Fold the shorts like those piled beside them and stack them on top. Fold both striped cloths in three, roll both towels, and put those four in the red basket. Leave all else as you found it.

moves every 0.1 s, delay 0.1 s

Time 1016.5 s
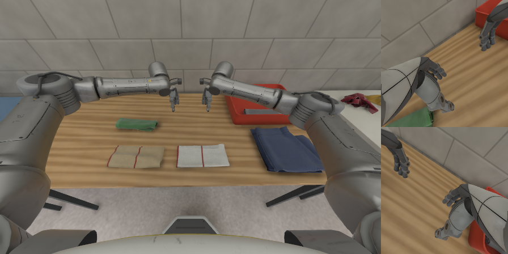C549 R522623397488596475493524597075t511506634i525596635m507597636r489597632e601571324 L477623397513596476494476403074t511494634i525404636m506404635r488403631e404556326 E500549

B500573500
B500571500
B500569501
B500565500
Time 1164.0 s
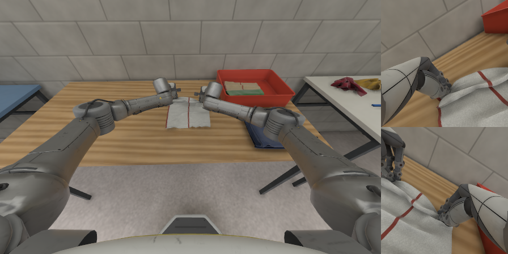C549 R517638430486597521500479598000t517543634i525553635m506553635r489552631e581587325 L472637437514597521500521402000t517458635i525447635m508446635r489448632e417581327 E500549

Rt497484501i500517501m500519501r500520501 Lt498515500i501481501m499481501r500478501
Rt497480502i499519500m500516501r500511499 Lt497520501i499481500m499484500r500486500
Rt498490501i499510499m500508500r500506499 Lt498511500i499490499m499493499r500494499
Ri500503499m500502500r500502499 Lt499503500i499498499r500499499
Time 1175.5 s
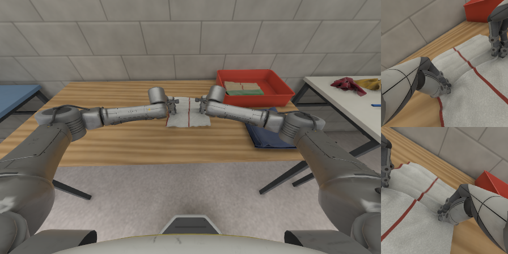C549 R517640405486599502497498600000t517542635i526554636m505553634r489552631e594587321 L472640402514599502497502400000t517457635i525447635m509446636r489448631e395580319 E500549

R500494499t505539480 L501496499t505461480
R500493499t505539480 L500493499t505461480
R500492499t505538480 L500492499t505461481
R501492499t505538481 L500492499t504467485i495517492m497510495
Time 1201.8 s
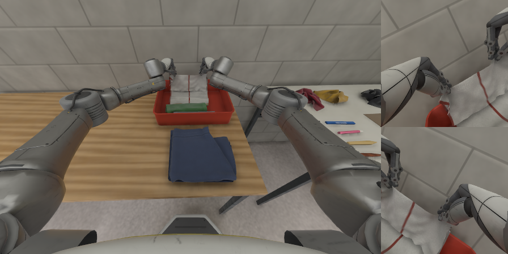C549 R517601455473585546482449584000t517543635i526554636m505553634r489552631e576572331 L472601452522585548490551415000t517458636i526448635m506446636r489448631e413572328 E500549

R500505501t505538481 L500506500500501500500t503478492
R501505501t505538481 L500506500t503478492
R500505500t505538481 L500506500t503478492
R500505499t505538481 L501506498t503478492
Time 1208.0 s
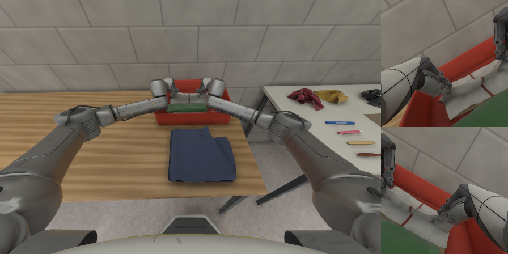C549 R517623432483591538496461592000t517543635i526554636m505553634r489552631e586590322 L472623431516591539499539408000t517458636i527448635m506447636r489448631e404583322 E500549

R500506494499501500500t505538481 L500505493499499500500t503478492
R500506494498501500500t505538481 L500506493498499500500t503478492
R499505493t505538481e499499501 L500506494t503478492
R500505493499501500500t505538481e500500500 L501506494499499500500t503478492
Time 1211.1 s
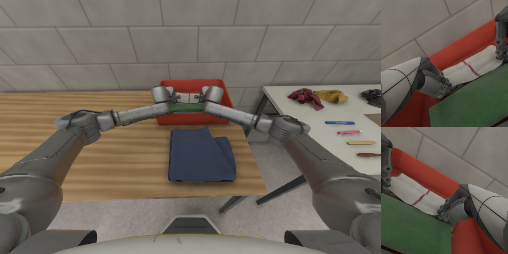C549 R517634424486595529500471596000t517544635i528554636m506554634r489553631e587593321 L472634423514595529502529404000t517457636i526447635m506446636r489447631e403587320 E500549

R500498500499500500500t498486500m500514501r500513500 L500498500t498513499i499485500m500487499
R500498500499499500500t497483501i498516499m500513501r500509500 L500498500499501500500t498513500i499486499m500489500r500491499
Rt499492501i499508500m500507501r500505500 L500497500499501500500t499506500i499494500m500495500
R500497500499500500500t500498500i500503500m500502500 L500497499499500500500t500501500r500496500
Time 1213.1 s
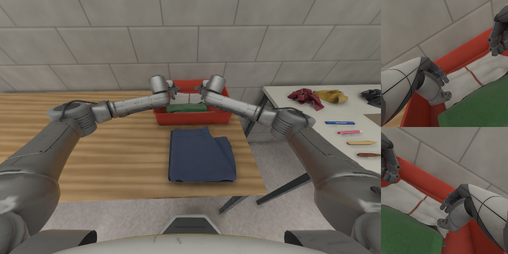C549 R517624425485596524500475597024t515530634i525571636m507571635r489571631e588586323 L472624424514596524501524403024t515469634i524429635m507429635r489429631e402578323 E500549

R500488498e500490504 L500488498
R500490498e498495503 L500492498
L500495499
hold
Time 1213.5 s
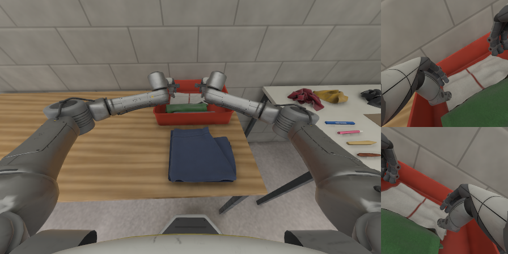C549 R517620425485596524500475597024t515530634i525571636m507571635r489571631e589583324 L472620424514596524501524403024t515469634i524429635m507429635r489429631e401576323 E500549

hold
R500490496499500500500t500499500i500501500m500501500r500501500 L500490496499500500500t500501500i500499500m500499500r500499500
R500481493498500500500t499496500i500505500m500504500r500505500 L500481494t499505500i500495500m500495500r500495500
R500476492t499492500i500508500m500508500r500508500 L500476493498500500500t499508500i500492500m500492500r500492500
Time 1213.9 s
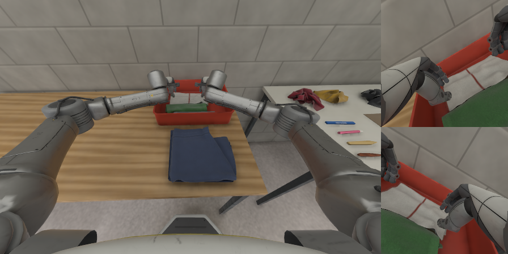C549 R517618424485596523500476597025t515530634i525571636m507571635r489572631e589583324 L472618423514596523501524403025t515470634i524429635m507429635r489428631e401575323 E500549

R500476492498499500500t498490500i500510500m500510500r500510500 L500477493t498510500i500490500m500490500r500490500e498483503
R500477493t498489500i500511500m500511500r500511500 L501477493498501500500t498511500i500489500m500489500r500489500
R501477492498500500500t498489500i500511500m500511500r500511500 L500477492t498511500i500489500m500489500r500489500
R502478488498500499500t498489500i500511500m500511500r500511500 L498477489498500500500t498511500i500489500m500489500r500489500
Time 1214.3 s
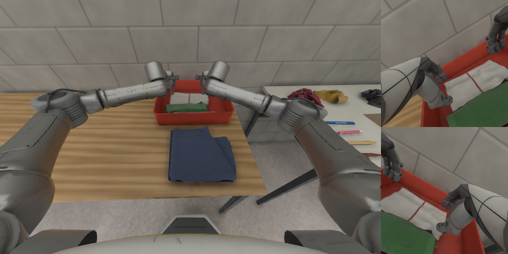C549 R517609421485597521499479598049t513518634i525584636m507584635r488584631e591578325 L472609420514597521500521402050t513482634i525416635m507416636r489416631e399569324 E500549

R503477484497499499500t498489500i500511500m500511500r500511500e508484501 L497478484497500501500t498511500i500489500m500489500r500489500
R504478481497499500500t498489499i500511499m500511500r500511500e510484500 L496479481496501501500t498511500i500489500m500489500r500489500
R504479481496500500500t498489499i500511500m500511500r500511500 L497478481496501500500t498511500i500489500m500489500r500489500
R505479481496500500500t498489499i500511500m500511500r500511500 L496478482496500500500t498511500i500490500m500489500r500489500
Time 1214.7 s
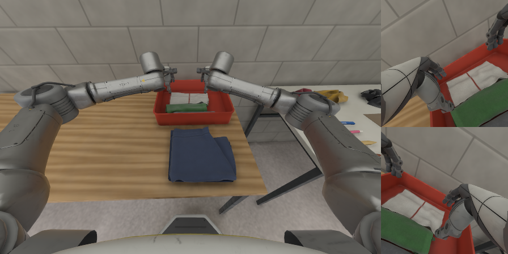C549 R519600415485597517498482598077t511505634i525598635m507598635r488598632e595572325 L471600414514598517499518402078t511496634i525402636m507402636r489401631e395563323 E500549

R504479481496499500500t498489500i500509501m500511500r500510500 L496480481497500500500t498511500i500493501m500489500r500490500
R504482480497499500500t499491499i500506500m500510500r500509500 L496482479497501500500t499509499i500495500m500491500r500491500
R504485477497499500500t499495499i500505499m500506500 L497485477496501500500i500494499
R505486476496500500500 L496486476496501500500e491486496
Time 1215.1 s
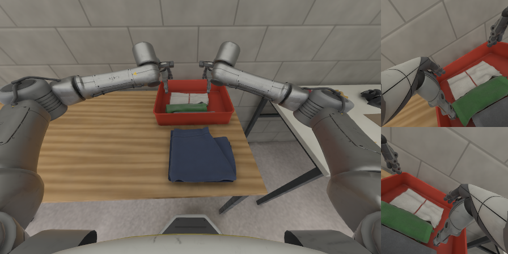C549 R520593407485598513498487599103t509492633i525610636m507611635r488611632e599567324 L469593406514598513499513401102t509509633i525392636m507389636r489388632e390558321 E500549

R504487475496500499500 L496487475496500500500
R504487476496499499500e508491497 L496487476497500501500
R504487477497499500500e509489496 L496487477497501501500
R503492485 L498492485
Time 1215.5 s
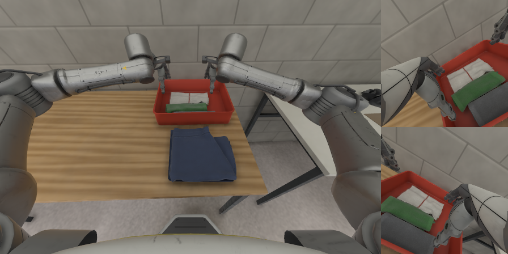C549 R522587397486599508497491600104t509490633i525612635m507613635r488613632e604564322 L468587396514599509498509400104t509510633i525387635m507388636r489387632e386552318 E500549

hold
R500500499499500500500 L501500499499500500500
hold
R501498497 L500498497
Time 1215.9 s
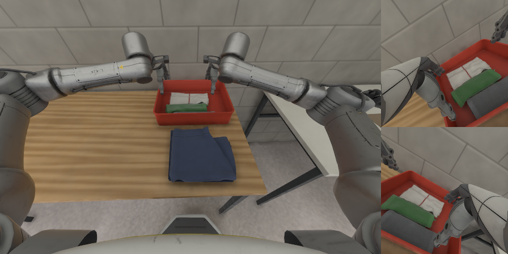C549 R523587394486599507497493600104t509490633i525612635m507613635r488613632e606563321 L467587394514599507498507400104t509510633i525387635m507388636r489387632e384550317 E500549

R504495485 L496495485501500500500
R508492473501500500500 L492492473
R510491466502500500500 L490491466502500500500
R510490466502500500500 L490490466
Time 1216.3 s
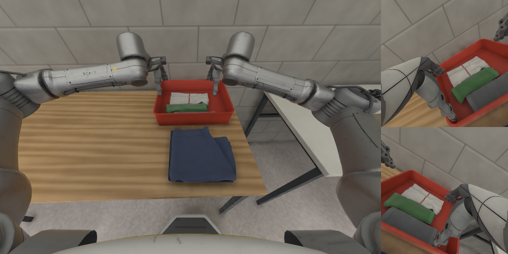C549 R525585387486599508497492600104t509490633i525612635m507613635r488613632e609563319 L465585387514599508498508400104t509510633i525387635m507388636r489387632e381550314 E500549

R510492467501500500500 L490492467501500500500
R511492468501500500500 L490492468501499500500
R511493469502501500500e516494488 L491493468502499500500
R510494469502500500500e515494488 L490494469502500500500
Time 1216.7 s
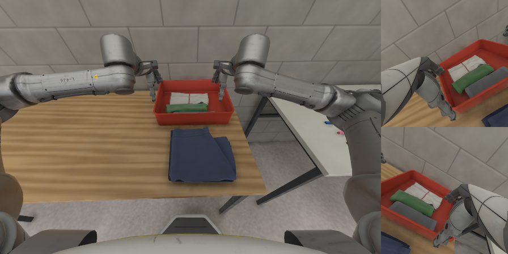C549 R529582375485598511497489599104t509490633i525612635m507613635r488613632e617562314 L461582374514598511499511401104t509510633i525387635m507388636r489387632e373548307 E500549

R510495470502500500500 L490495470502500500500
R510495471502500500500 L490495471502500500500
R509496475502501500500 L492496474502500500500
R508497478502500500500 L494497478502500500500
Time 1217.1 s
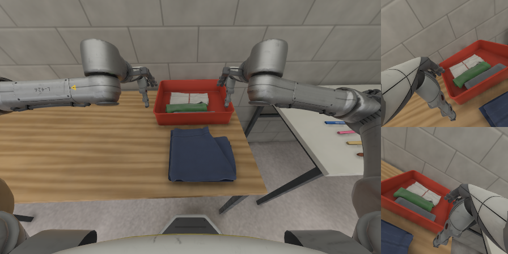C549 R533580363485598515498485599104t509490633i525612635m507613635r488613632e624560309 L457579363514598515499515401104t509510633i525387635m507388636r489387632e366546300 E500549

R507497481502500499500 L495497481502500500500e498533498
R504498488 L496497488e503541503
R501499495 Le502526502
hold
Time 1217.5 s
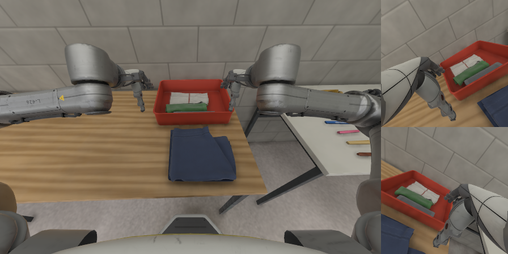C549 R535579357486597517498482598104t509490633i525612635m507613635r488613632e627560306 L455578357515597517499518402104t509510633i525387635m507388636r489387632e364555298 E500549

hold
hold
hold
hold
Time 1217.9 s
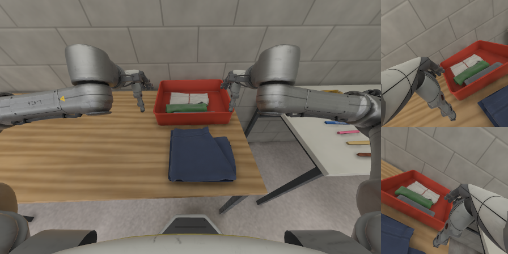C549 R535579357486598517498483598104t509490633i525612635m507613635r488613632e627560305 L455579357514597517499517402104t509510633i525387635m507388636r489387632e364556297 E500549

hold
hold
hold
hold
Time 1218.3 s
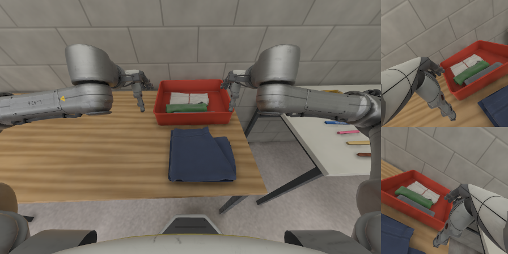C549 R535579357486598517498483598104t509490633i525612635m507613635r488613632e627560305 L455579357514597517499517402104t509510633i525387635m507388636r489387632e364556298 E500549

hold
hold
hold
hold
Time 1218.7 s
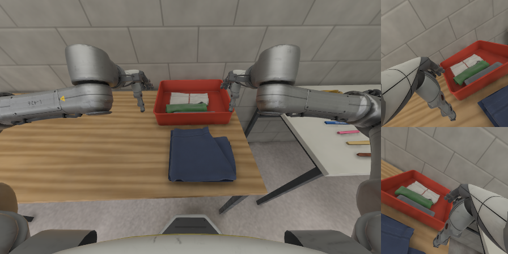C549 R535579357486598517498483598104t509490633i525612635m507613635r488613632e627560305 L455579357514597517499517402104t509510633i525387635m507388636r489387632e364556298 E500549

done
